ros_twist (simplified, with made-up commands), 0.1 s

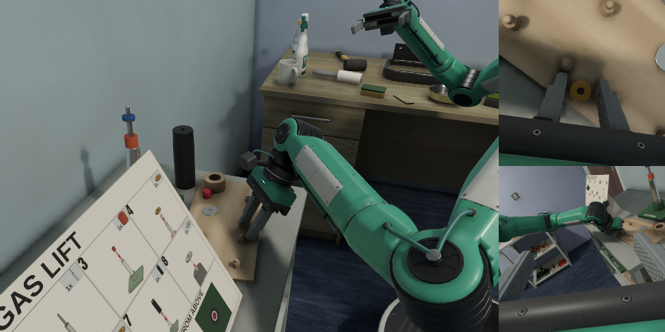R 519 -52 348, -17 98 -7, 94 14 -31, 110. L 493 497 24, 23 40 -89, 87 -49 0, 33. Camera 99 1016 549, 53 -69 -50, -78 -63 4

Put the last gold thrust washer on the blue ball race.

right_twist: {linear: {x: 0.000, y: 0.000, z: 0.000}, angular: {x: 0.00, y: 0.00, z: 0.00}}
right_gripper: {position: 0.110}
left_twist: {linear: {x: 0.000, y: 0.000, z: 0.000}, angular: {x: 0.00, y: 0.00, z: 0.00}}
left_gripper: {position: 0.033}
